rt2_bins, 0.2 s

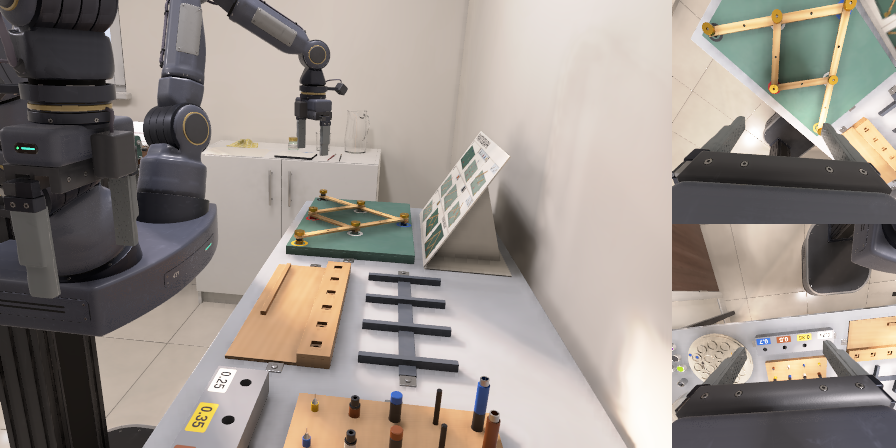R 268 -420 255, 0 0 -100, 0 100 0, 110. L 315 425 226, 0 0 -100, 63 -77 0, 110. Base. Camera 543 -799 430, -12 94 -31, 99 14 4

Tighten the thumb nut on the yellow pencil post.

0 128 128 128 128 128 128 0 127 152 140 128 128 155 0 128 128 128
